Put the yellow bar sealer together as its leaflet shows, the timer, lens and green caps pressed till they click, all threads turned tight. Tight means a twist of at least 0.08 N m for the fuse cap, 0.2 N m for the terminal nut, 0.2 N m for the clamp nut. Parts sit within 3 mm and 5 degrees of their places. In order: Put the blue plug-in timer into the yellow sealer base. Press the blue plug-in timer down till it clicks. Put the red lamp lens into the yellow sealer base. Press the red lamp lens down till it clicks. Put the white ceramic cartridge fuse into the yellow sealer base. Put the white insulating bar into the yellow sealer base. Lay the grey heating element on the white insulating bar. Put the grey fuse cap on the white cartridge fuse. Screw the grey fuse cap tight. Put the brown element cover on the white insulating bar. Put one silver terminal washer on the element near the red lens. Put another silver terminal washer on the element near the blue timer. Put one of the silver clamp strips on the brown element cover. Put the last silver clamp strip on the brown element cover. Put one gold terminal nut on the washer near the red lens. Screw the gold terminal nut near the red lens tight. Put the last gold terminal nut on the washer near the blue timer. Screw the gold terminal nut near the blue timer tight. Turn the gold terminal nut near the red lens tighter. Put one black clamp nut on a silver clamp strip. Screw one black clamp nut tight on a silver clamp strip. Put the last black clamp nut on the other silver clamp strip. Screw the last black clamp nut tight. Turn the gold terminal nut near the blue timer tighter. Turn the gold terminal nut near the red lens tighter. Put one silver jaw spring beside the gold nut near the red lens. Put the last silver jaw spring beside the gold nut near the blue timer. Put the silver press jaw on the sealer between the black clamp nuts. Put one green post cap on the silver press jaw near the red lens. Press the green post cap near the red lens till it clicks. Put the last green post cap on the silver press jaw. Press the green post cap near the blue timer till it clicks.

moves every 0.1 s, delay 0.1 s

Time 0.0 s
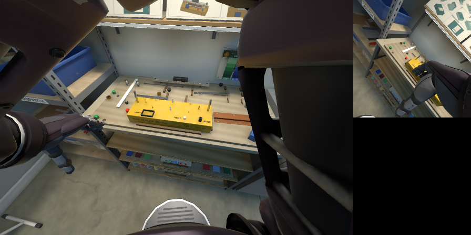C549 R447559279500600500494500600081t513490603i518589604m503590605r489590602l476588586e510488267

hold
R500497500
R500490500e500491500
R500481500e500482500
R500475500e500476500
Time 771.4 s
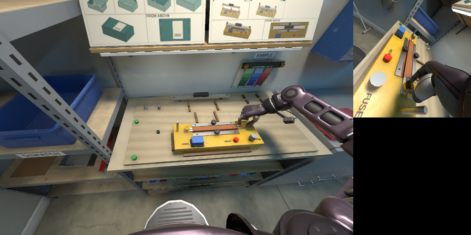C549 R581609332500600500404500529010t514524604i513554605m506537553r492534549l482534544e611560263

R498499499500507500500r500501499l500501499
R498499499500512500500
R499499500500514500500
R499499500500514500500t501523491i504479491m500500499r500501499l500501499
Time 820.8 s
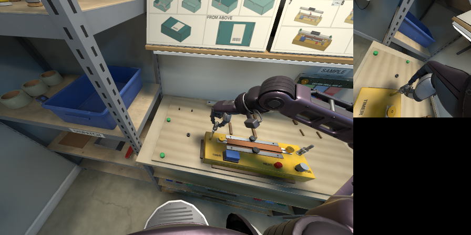C549 R539586316500600499426500567006t512525604i513550606m505537554r492536548l482535544e611553265

hold
hold
hold
R499501500
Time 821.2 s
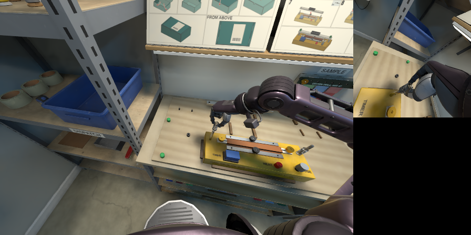C549 R539586316500600499426500567006t513525605i513550606m505537554r492536548l482535544e611553265

R499503501
R498504501501500500500
R498505501
R498505500
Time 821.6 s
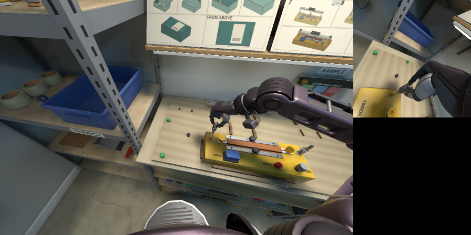C549 R538587316500600500426500567006t513525605i513550606m505537554r492536548l482535544e611553265

R499505500
R499504500
R499503499
R499503499
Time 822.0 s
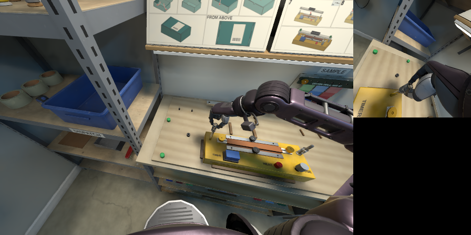C549 R538589317500600500426500567006t513525605i513550606m505537554r492536548l482535544e611554265

R499503499
R499504500
R499505500
R499506500
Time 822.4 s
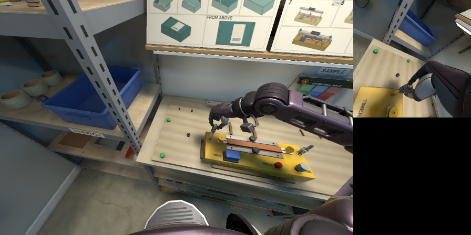C549 R538591317500600500426500567006t513525605i513550606m505537554r492536548l482535544e611554265

R499506500
R499505499t499508498
R499505499
R499506499
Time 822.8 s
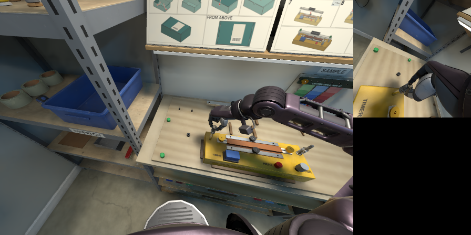C549 R538593316500600500426500567006t512525605i513550606m505537554r492536548l482535544e611555264

R499506500
R499506500
R498506500
R498506500
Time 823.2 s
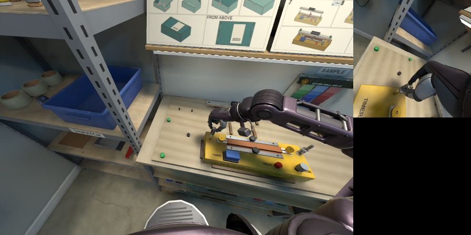C549 R538596317500600500426500567006t512525604i513550606m505537554r492536548l482535544e611556264

R499506500
R499506500
R499507500
R499506500
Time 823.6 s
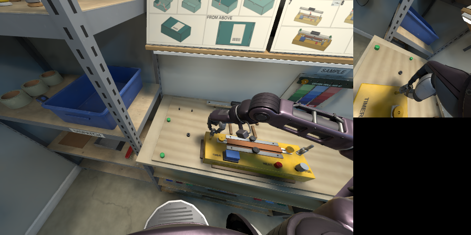C549 R538598317500600500426500567006t512525605i513550606m505537554r492536548l482535544e611557264

R499506500t501508498
R499506500
R499506500
R499506500
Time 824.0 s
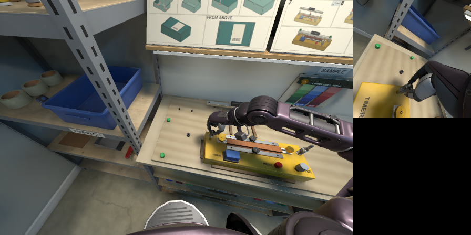C549 R538601317500600500426500567006t512525605i513550606m505537554r492536548l482535544e611557264

R499506500
R499506500
R499506500
R499506500
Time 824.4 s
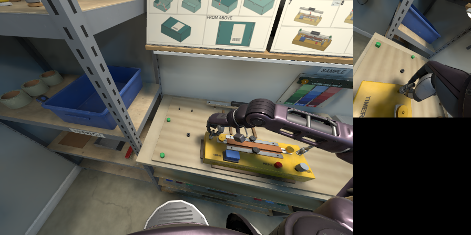C549 R539603317500600500426500567006t512525605i513550606m505537554r492536548l482535544e611558264

R499505500
R499503500
R499503500
hold
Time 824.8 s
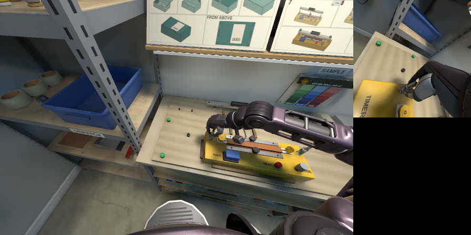C549 R539605317500600500426500567006t512525605i513550606m505537554r492536548l482535544e611559264

hold
hold
Rt501506498i501494498
Rt500502499i500498499
Rt500499500i500501500
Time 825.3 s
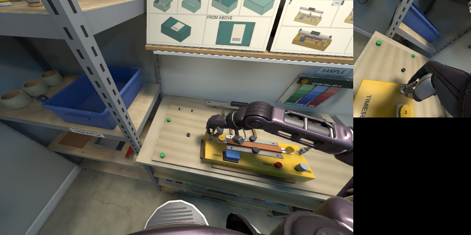C549 R539605317500600500426500567007t513524604i513550606m505538554r492536548l482535544e611559264

Rt500497500i500503500
Rt500495500i500505500
Rt500492500i499511499m500500502r500498502l500499502
Rt500496500i499508500m500498504r500498503l500499503
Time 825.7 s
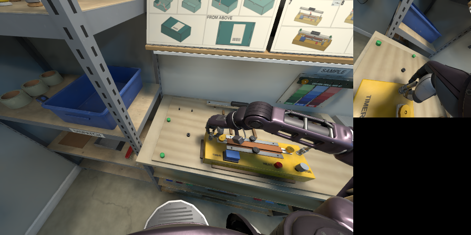C549 R539605317500600500426500567015t512519605i513555606m505537554r492535549l482535545e611559264

Rt500499500m500499506r500498503l500499502
Rm500500506r500500505l500500501
R498499499i500499500m500501506r500500504l500500501
R498496498t500501500m500501506
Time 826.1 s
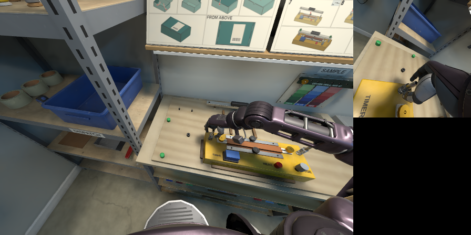C549 R539605317500600500426500567018t512518604i512561606m505536560r492534554l481534547e611559264

R498493498l500500501
R499490499m500500504r500500501l500500501
R499487500m500500501l501499502
R499486500m500500499l501499502
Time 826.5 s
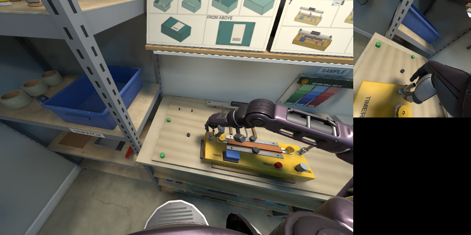C549 R539601317500600500426500567017t513519605i512560606m505537565r492534555l481533548e611558264

R499490499m500500498
hold
Rm500500499
hold
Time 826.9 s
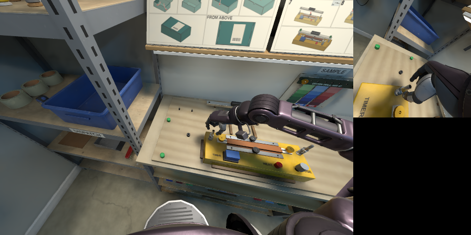C549 R539599316500600500426500567017t513519605i512560606m505537563r492534555l482533550e611557264

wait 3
Rt500499500i500502500
Rt500493501i501509501m499501508r500500503l500500501
Rt500483501i500519501m498511528r499501521l501498512
Rt500475499i503523499m498536540r497523543l499508532
Rt500477498i502520498m499548534r497545543l495535540
Ri505512497m500538516r499554526l493553526
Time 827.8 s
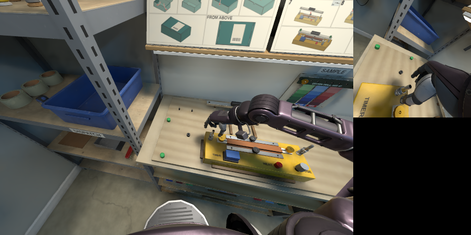C549 R539599316500600500426500567055t512500605i514580606m503555598r491541588l483533572e611557264

Rm500522502r500534506
Rm500511499r501516498l499524496
Rr500507498l500511495
hold
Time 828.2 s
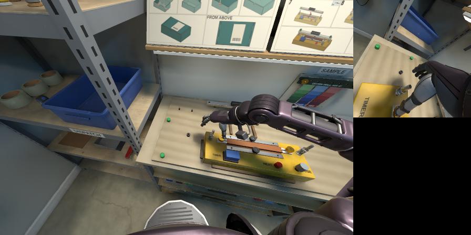C549 R539599316500600500426500567081t512490603i518589604m503588605r490586602l476583588e611557264

R502500504500502499500t500511501i500483501m500488500r500488500l500491504
R509501511500505499500t500516501r500487500l500491504
R519503522500510500500i500485501m500488500r500488500l501490504
R528504531500515500500t500511500i500489500m500488500r500488500l500488501
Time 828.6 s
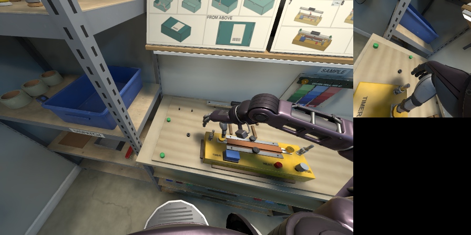C549 R541599319501600500428500570063t513501605i518574605m503579605r490577602l477577591e611557264

R534505537500518500500i500494500m500488500r500489500l500495500
R536505540501519500500t500506500i500495500m500489500r500495500
R537505541501519500500t500505500i500497500m500495500r500496500l500498500
R537505541501520499500t500504500i500498500m500498500l500497500
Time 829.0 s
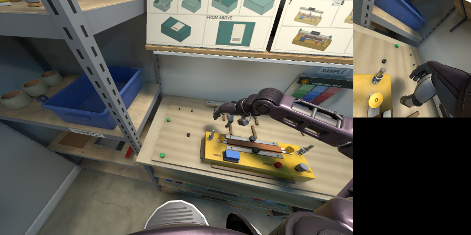C549 R555601334500600500447500585044t512510605i518566605m503566605r490567602l477570592e611558264

R536505541500520499500t500501500
R536505541500520499500t500505500i500496500m500498500
R536505541501519500500t500502500i500499500m500499500e492501516
R537505542501520500500t500507500i500497500m500498500
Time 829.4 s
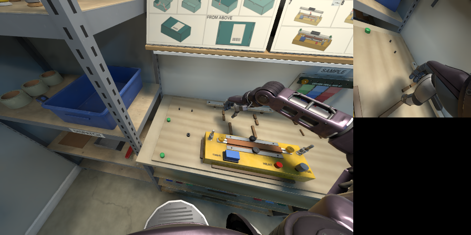C549 R569603349500600499471501596038t513514605i518563605m503564605r490565602l477567592e608559270

R538504542501520499500t500499500i500502500m500501500
R537505541501520499500
R536505540501519499500t500497500m500501500
R536505540501519499500
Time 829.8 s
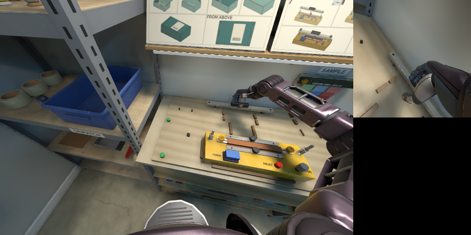C549 R585605366500600500497500600037t512515605i518564605m503565605r490565602l477567592e602560279

R532503536501517499500
R524502528501513499500
R515501518501509499500
R507500508
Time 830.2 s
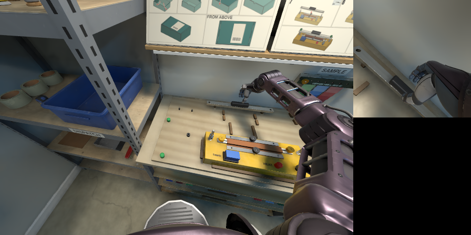C549 R597607378500600500518500598038t512514605i518564605m503565605r490565602l477567592e594561289

hold
R499498499500500500500
R498499499
hold
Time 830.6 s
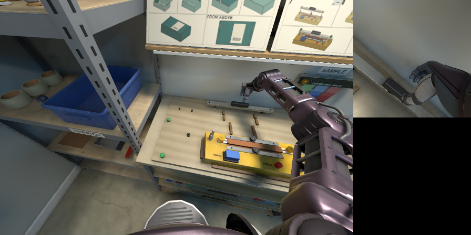C549 R598607380500600500520500598038t512514605i518564605m503565605r490565602l477567592e593561290

hold
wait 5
R499498498
hold
hold
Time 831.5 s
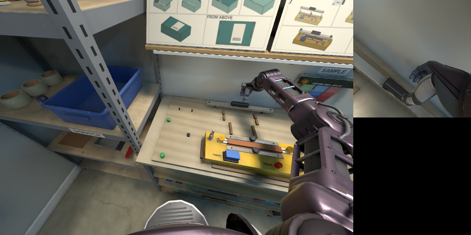C549 R598607380500600500520500598038t512514605i518564605m503565605r490565602l477567592e593561289

hold
R499507499
R498515498
R498523497
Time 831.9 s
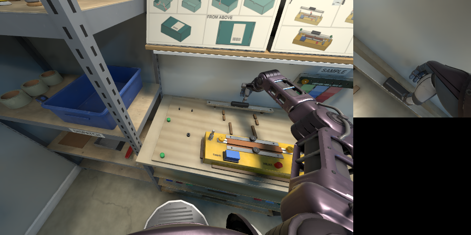C549 R598610380500600500520500598038t512514605i518564605m503565605r490565602l477567592e593563289

R498525497
R499522498
R499515499
R499510499
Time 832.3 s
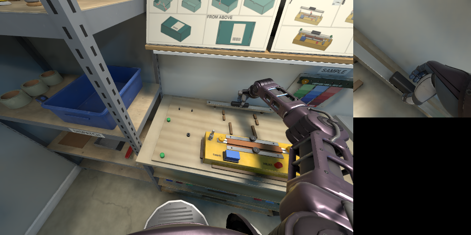C549 R598619379500600500520500598038t512514605i518564605m503565605r490565602l477567592e592567289

R499506499
hold
R499500499
hold
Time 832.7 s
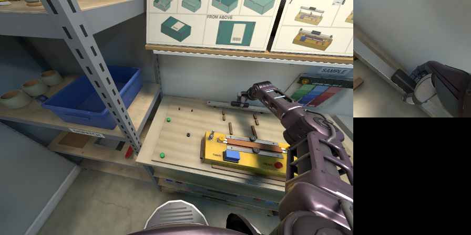C549 R598621379500600500520500598038t512514605i518564605m503565605r490565602l477567592e591567290

hold
R499499498t500505500i500495500m500495500r500495500l500495500
R498500498500501500500
Rt500505500i500495500m500495500r500495500l500495500
Rt500505500i500495500m500495500r500495500l500495500
Rt500505500i500495500m500495500r500495500l500495500
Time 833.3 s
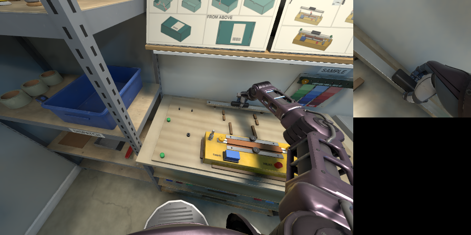C549 R597621379500600500521500598028t513519605i518559605m503560605r490560602l477562592e591568290

Ri500495500m500495500r500495500l500495500
Rt500505500i500497500m500497500r500495500l500495500
Rt500506498i500497499r500498500l500495500
Rt502518494i499492497m500496498r500497499
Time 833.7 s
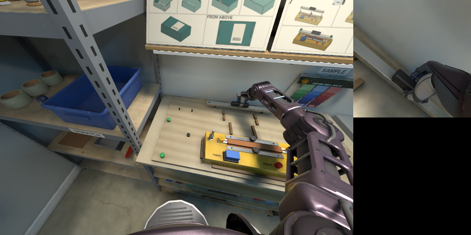C549 R597621379500600500521500598022t513522605i518556606m503556606r490555603l477555592e591568290

Rt503529488i499486495m500493497r500495498l501498500
Rt504532486i499484494m500492496l501498500
Rm500491496l501497499
Rm501491497
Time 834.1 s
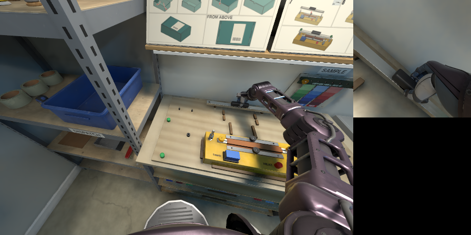C549 R597621379500600500521500598019t513524604i517555605m503555605r489555602l477555592e591568289

Ri500484494
Rt503531486l500498500
R499497499
R499494499
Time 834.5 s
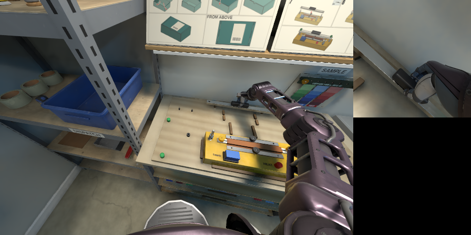C549 R597621379500600500521500598018t514524604i518555605m504555605r489554602l477554592e591568289

R499490498
R499486498501500500500
R498482497
R497475496e507487497
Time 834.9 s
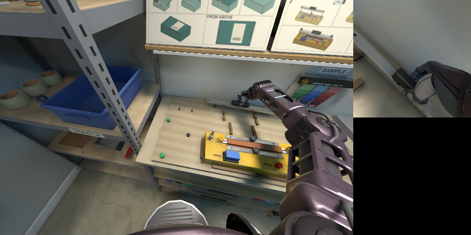C549 R597618379500600500521500598018t514524604i518555605m504555605r489554602l477553592e593566288

R494474491500498500500t501530486i499483494l500498500
R490478483500496500500
R488486477500495500500
R487491477500496500500
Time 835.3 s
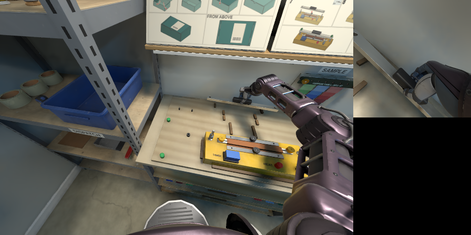C549 R595610375500600500518500598018t514524604i517555605m504555605r489554602l476552592e598562283

R489496482500497500500t500530487
R493498490
hold
hold
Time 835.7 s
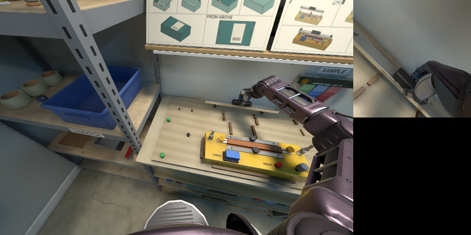C549 R592609369500600500514500599018t514524604i517555605m504555605r489554602l476552592e601562280

Rt499530487l501498499
B500501499
B497506490
B491516473
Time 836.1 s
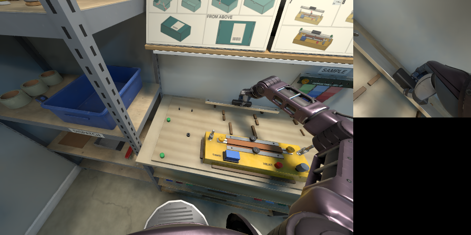C549 R592610369500600500514500599018t514524604i517555605m504555605r489554602l477552592e601562279

B486527454
B483535442
Rt498530486l501499500 B482539436
B482537439
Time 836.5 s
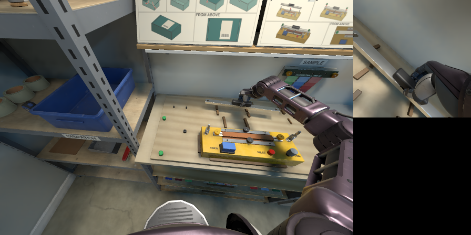C549 R591609369500600500514500599018t514524604i517555605m504555605r489554602l477552592e600561276

B485530451
B490520467
B496508486
hold
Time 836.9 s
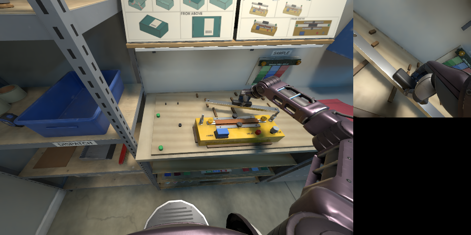C549 R592609370500600501514499599018t513524604i517555605m504555605r489554602l477553592e602562281

hold
hold
hold
R497495497
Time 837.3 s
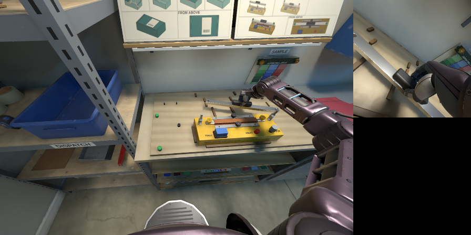C549 R592610369500600500514500599018t513524604i517555605m504555605r489554602l477553592e601562279

hold
hold
hold
hold
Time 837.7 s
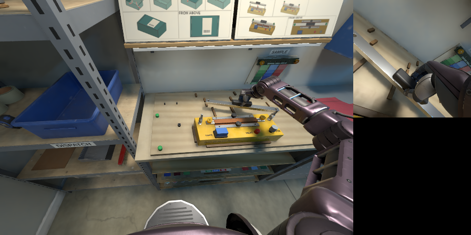C549 R592610369500600500514500599018t513524604i517555605m504555605r489554602l477553592e601562280

R498495498t498530486m500491496r501496499l500498499
R496488494500499500500
R494479489500498500500
R489469481500496500500
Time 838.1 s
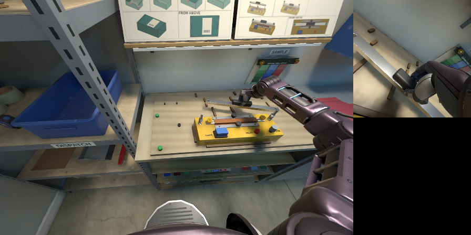C549 R591607368500600500513500599018t513524604i517555605m503555605r490554602l476553591e602560278

R486464475500495500500
R483462471500494500500
R481464469500494500500
R480466468500493500500
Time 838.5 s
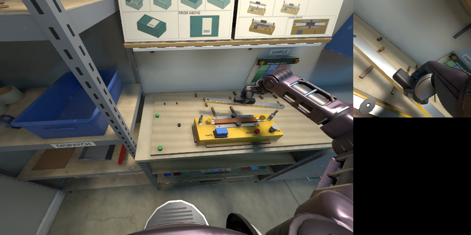C549 R586595359500600500507500600018t513524604i517555605m503555605r490554602l476553591e607556271

R479469466500493500500
R480476465500493500500
R480484466499493500500
R483496473499494500500
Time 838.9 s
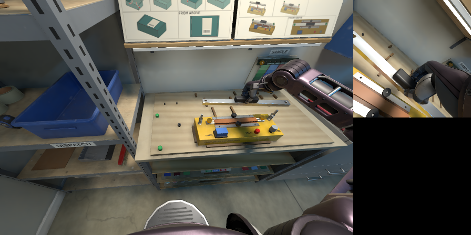C549 R578585347500600501498499600018t512524604i517555605m503555605r490554602l476553591e611553264

R488506482499496500500
R494508491500498500500
hold
hold
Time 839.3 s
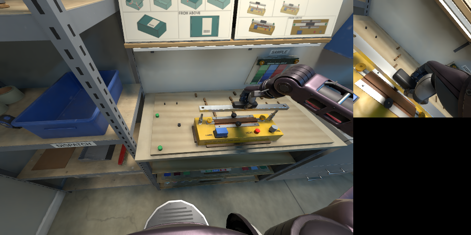C549 R574587341500600500493500600018t512524604i517555605m503555605r490554602l476553591e612553261

hold
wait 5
R498498499500499500500
R498499499500498499500
hold
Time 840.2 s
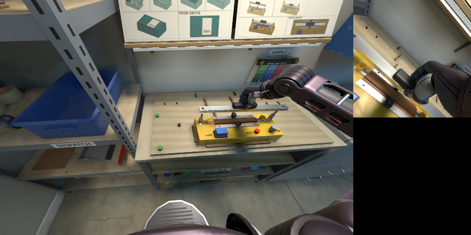C549 R574587341500600500492500600018t512524604i517555605m503555605r490554602l476553591e612553261

R499499500500498499500t498530486l501499500
R499499500500498499500
R499499500500498498500
R499499499500498498500
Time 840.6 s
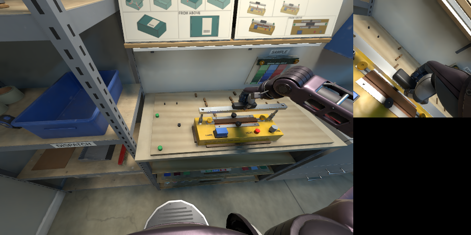C549 R574587341502600500489500599018t512524604i517555605m503555605r490554602l476554592e612553261

hold
R499498499
hold
hold
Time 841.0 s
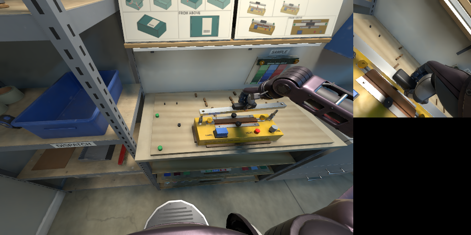C549 R575588341503600500488500599018t512524604i517555605m503555605r490554602l476554592e612553261

hold
hold
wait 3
R498498499500501499500
hold
